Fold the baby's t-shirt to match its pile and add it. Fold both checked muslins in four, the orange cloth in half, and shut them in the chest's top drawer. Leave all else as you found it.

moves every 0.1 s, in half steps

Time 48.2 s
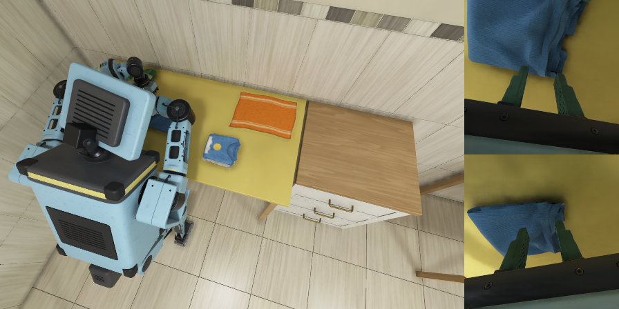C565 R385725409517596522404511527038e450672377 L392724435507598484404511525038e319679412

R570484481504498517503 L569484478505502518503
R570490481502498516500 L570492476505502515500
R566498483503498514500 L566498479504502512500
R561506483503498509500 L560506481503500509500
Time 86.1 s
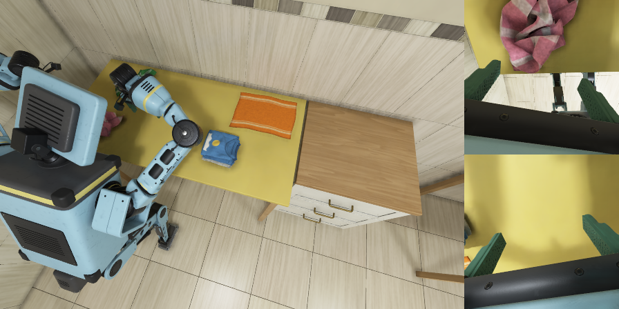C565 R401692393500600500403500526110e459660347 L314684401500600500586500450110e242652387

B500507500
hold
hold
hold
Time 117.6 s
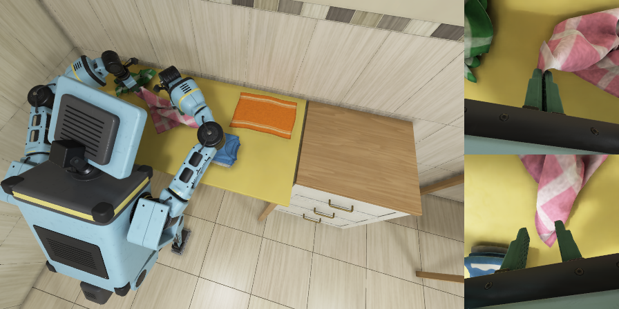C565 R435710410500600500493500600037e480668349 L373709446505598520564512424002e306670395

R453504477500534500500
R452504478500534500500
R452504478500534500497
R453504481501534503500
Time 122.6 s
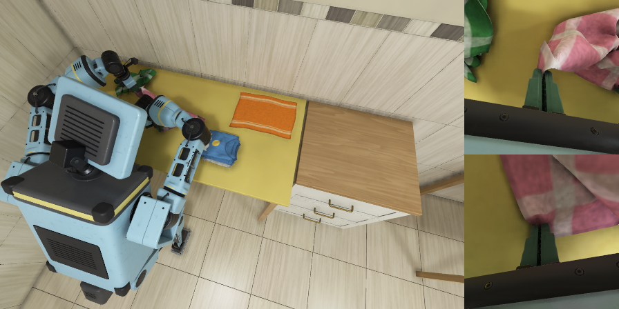C565 R400741402500600501589500545002e464677359 L373709446505598520564512424002e306670395

R504478500501494498500 L500482500501500498500
R509448501504490498500 L499464497504500498500
R509430501507488497500 L499454494506498499500
R510430499507486497500 L498456492506498499500
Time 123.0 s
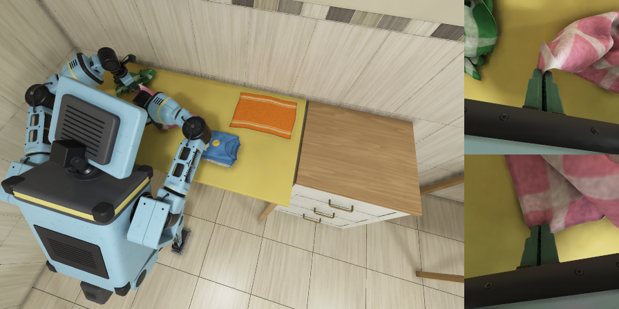C565 R402732402501600503587498550002e465672357 L373703445506597523564513425002e305668394

R513430501505486496500 L498458492507496497500e489474491
R515434503505486496500 L499460494508494495500
R518436502510486495500 L500458493509492494500
R524438504512484493500 L499458490509492494500
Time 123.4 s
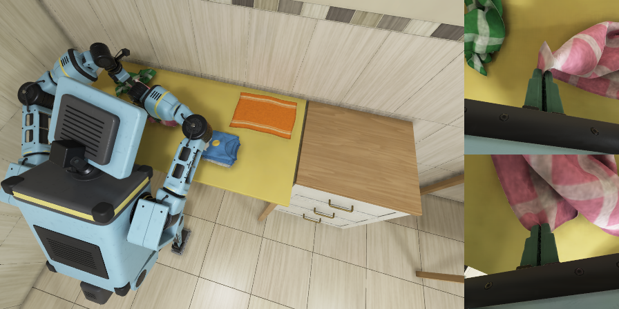C565 R405717402503599510581492559002e467664354 L373694443508596528568515428002e303663392

R530436505513484492500 L500456488510492495500
R534440506513484492500 L500458488510492495500
R538440508513484492500 L502458489509492494500
R541440507513484492500 L502458489509492494500
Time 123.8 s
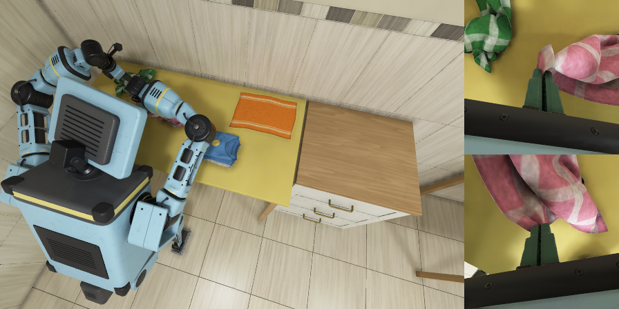C565 R412703404507598520572481567002e472658350 L373684441511593536573517434002e301659391

R541442507513484492500 L500460488510492495500
R542440508513484492500e524470470 L500458488510492495500e493476488
R542440508513484492500 L499458490508494495500e496474488
R541440507513484492500 L501456491509494494500
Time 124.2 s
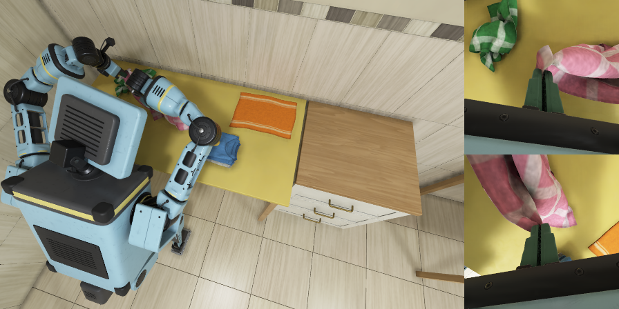C565 R422690405510595531562470573002e477652343 L373675438512589543577519439002e299654388

R540440509513484492500 L501456491509492494500
R537440510513486492500 L501458491509494494500
R535438508513486492500 L501458491509494494500
R532434509513486487500 L501456491509494494500
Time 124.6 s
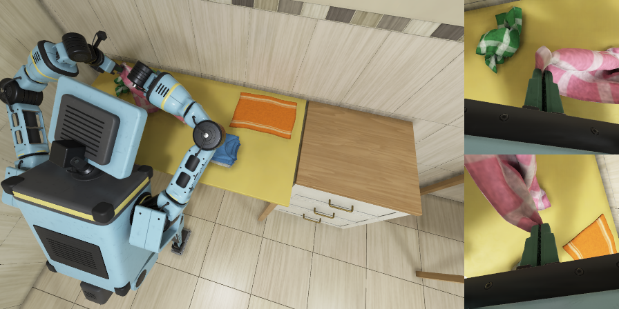C565 R430677407512590541551459576002e481648338 L373665436514586550581519444002e299651386

R531436508513486487500 L502458489509494494500
R531436508513486487500 L501456491510494492500
R532436506513486487500 L501458491510494492500
R531434508514486485500 L500458493509494494500e500476486
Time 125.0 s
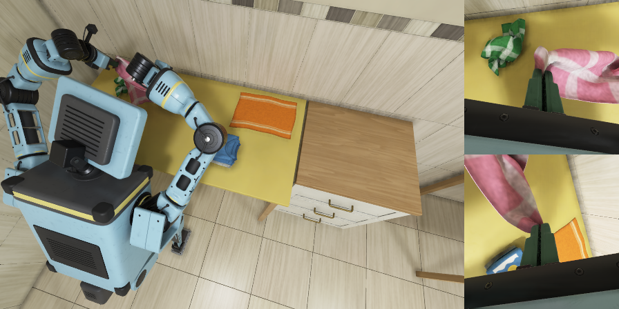C565 R437662409515584551538447576002e482644334 L373656434516581556584518449002e298647384

R530436510513486487500e505496492 L501456491509494494500
R528434509513486487500 L501456491509494494500
R528434509513488487500 L503456492509494494500e505492496
R524438506513488487500 L502460494509494494500e509500501
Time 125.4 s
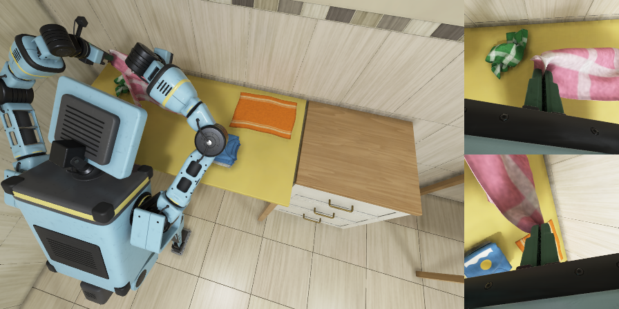C565 R443648411517577561524436573002e483641331 L374646432517576562587518454002e299643382

R516462505508492491500 L500476496e506502502
L501492498503500499500
hold
hold
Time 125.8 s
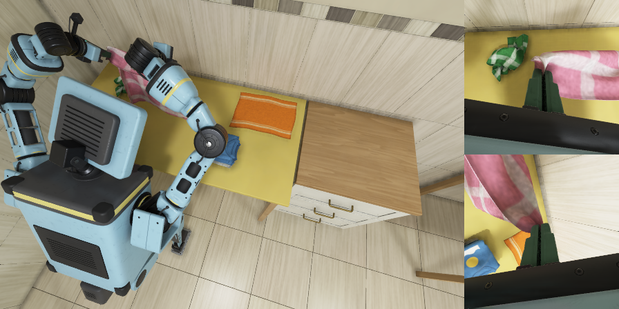C565 R445643412518574564519433572002e483640330 L374643431518574565588518456002e300643382

hold
hold
hold
hold
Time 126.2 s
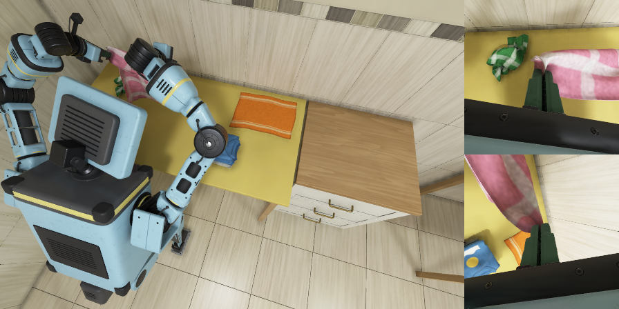C565 R445643412518574564519433572002e483640330 L374643431518574565588518456002e300643382

hold
hold
hold
hold
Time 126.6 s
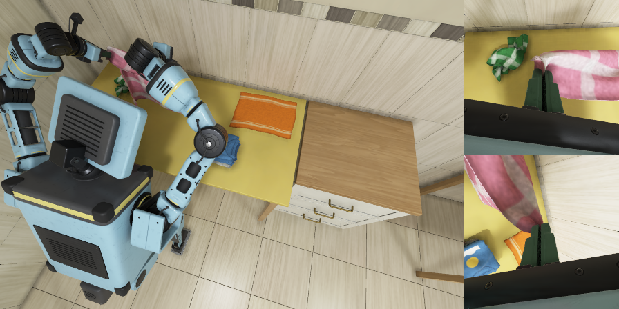C565 R445643412518574564520433572002e483640330 L374643431518574565588518456002e300643382

hold
hold
hold
hold
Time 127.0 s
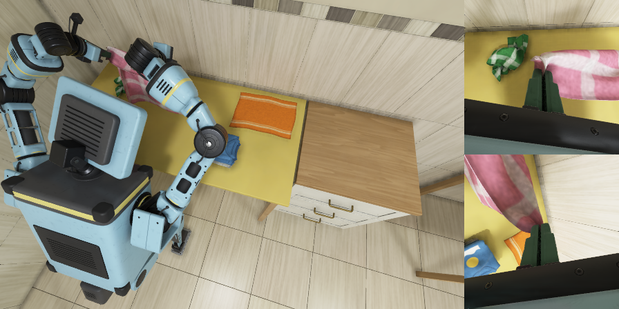C565 R445643412518574564520433572002e483640330 L374643431518574565588517456002e300643382

hold
hold
hold
hold
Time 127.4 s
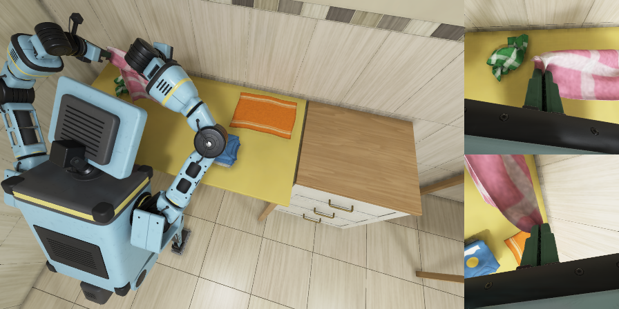C565 R445643412518574564520433572002e483640330 L374643431518574565588517456002e300643382

hold
hold
hold
hold
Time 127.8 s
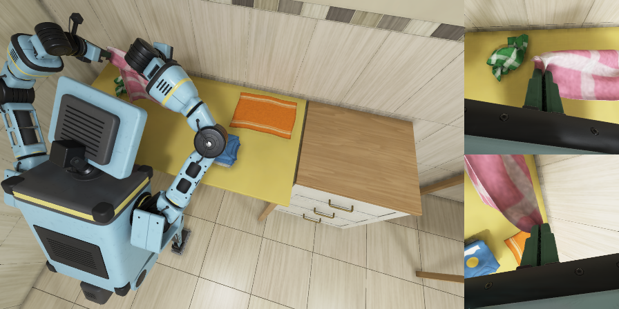C565 R445643412518574564520433572002e483640330 L374643431518574565588517456002e300643382

hold
hold
hold
hold
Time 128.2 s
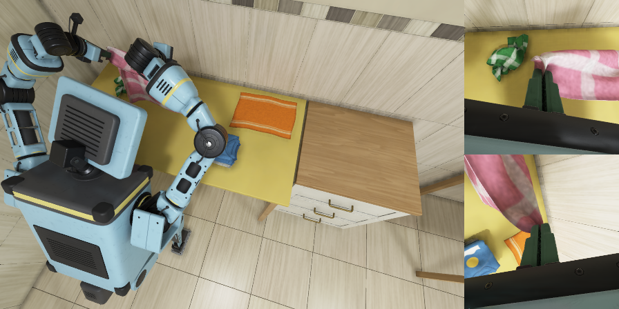C565 R445643412518574564520433572002e483640330 L374643431518574565588518456002e300643382

hold
hold
hold
hold
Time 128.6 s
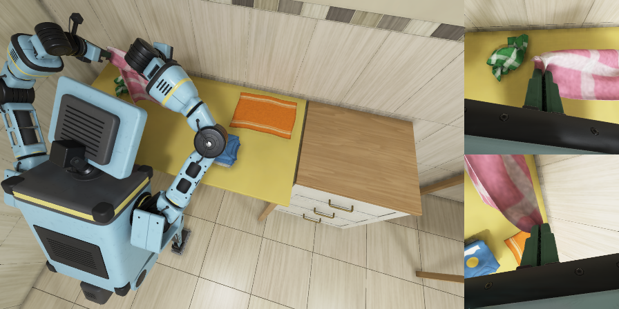C565 R445643412518574564520433572002e483640330 L374643431518574565588518456002e300643382

hold
hold
hold
hold
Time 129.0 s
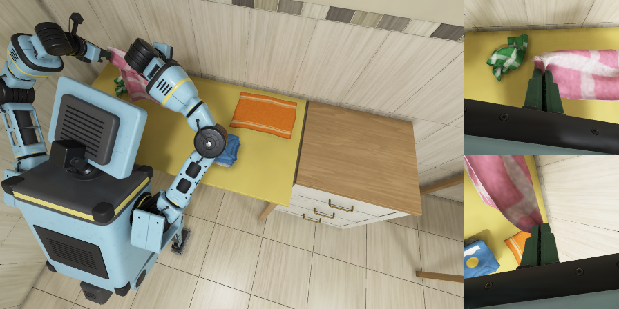C565 R445643412518574564520433572002e483640330 L374643431518574565588518456002e300643382

hold
hold
hold
hold
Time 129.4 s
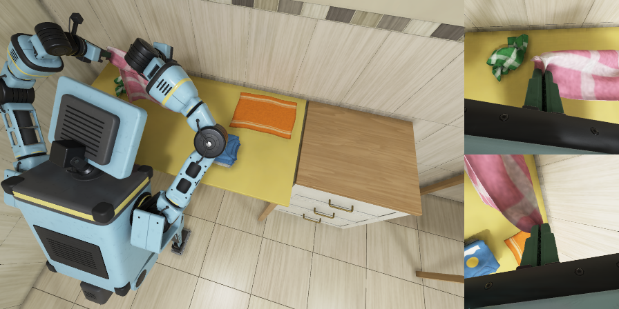C565 R445643412518574564520433572002e483640330 L374643431518574565588518456002e300643382

hold
hold
hold
hold
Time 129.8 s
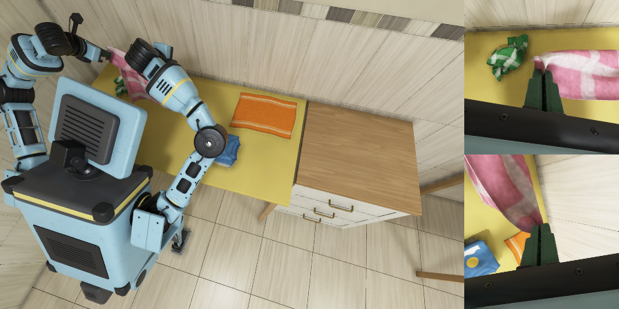C565 R445643412518574564520433572002e483640330 L374643431518574565588518456002e300643382

hold
hold
hold
hold
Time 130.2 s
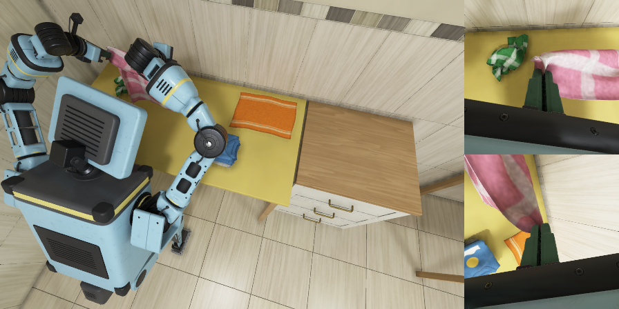C565 R445643412518574564520433572002e483640330 L374643431518574565588518456002e300643382

R522496517502500501500e504516512 L516494520499496497500
R543492533503500499500e506524516 L533490541500494496500
R552494541503500499500 L542492549502494494500
R545494541 L536496547503494495500
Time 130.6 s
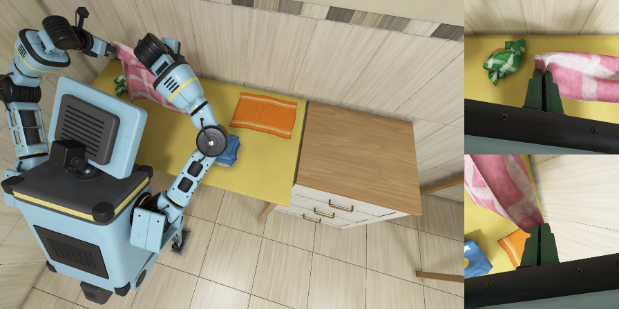C565 R453642417518574565520432571002e484643332 L380641438518574565590515458002e307643383

R533496541504500498500 L526496545503496495500
R527500543 L522498547503496495500
R522506550503500499500 L520508551503496495500
R518512550503500499500 L516520549
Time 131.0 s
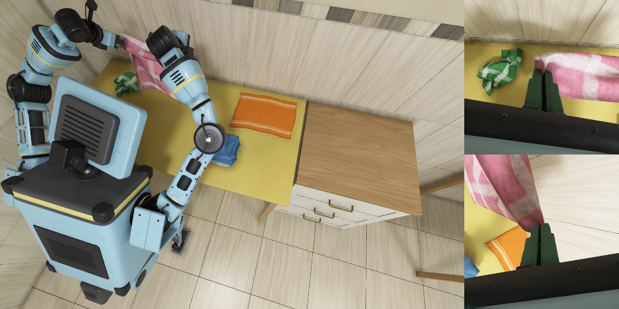C565 R459642427518573566519431570002e481645336 L385641449518572567591513462002e316644384

R508524532500500500500 L507528526498500499500
R503534507497500501500 L499534497494500501500
R496542481494500501500 L493542474492500502500e474512507
R493548467492500502500 L491548463492500502500e462512507
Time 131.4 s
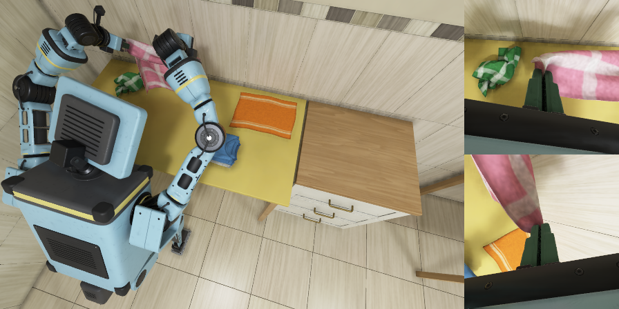C565 R460649430518574565520433571002e483648337 L385649450518574565591512461002e315647386

R489550462492500502500 L488546459492500502500
R487546461491500503500 L487544461491500503500
R488544459489500502500 L487542461489500502500
R490540460489500502500 L488540459489498502500
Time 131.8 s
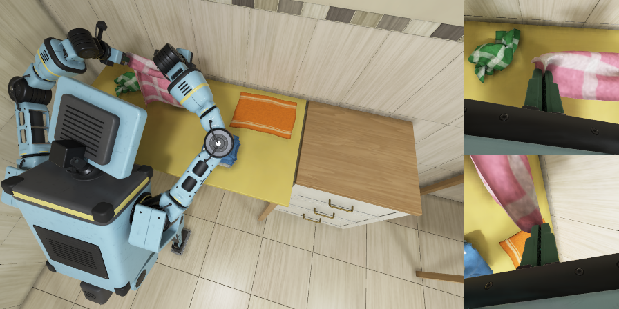C565 R457659421517578560521438575002e489652334 L383659441517579560591511460002e307651388

R488540459491498503500 L487538458491498503500
R488540456491500503500 L487538458491500503500
R488538456489500502500 L488538456489500502500
R488536456489500502500 L488536456489500502500e479506499
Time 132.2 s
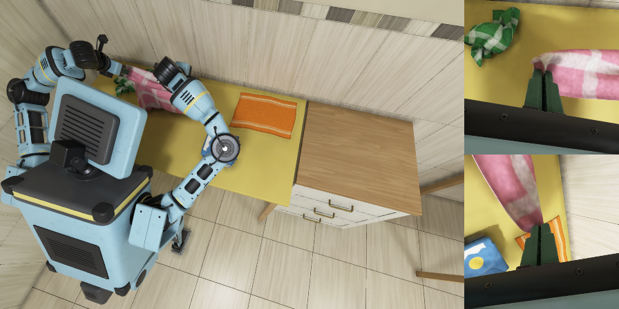C565 R455668412515583554522444580002e494655331 L380668432515583554591510460002e303654389

R488536456491500503500 L488536456491500503500
R488538456491500503500 L488536456491500503500
R488538456489500502500 L488538456489500502500
R487538458488500504500e513506487 L487538458489500502500
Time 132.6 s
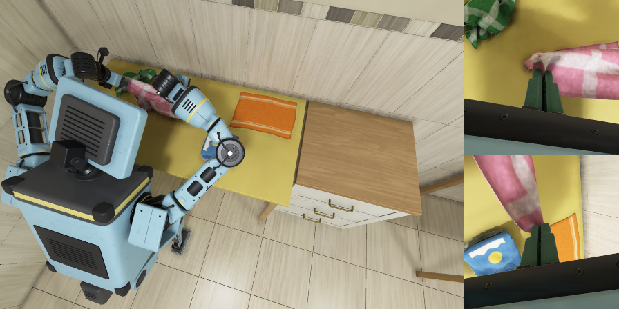C565 R452676402514587548523450583002e498658329 L378676422513587548591509459002e298656389

R487538458488500504500e514500483 L487538458489500502500
R488538456489498502500e514500483 L488536456488500504500
R488538456489498502500 L488536456488500504500
R489538457488500504500 L489538457489500502500
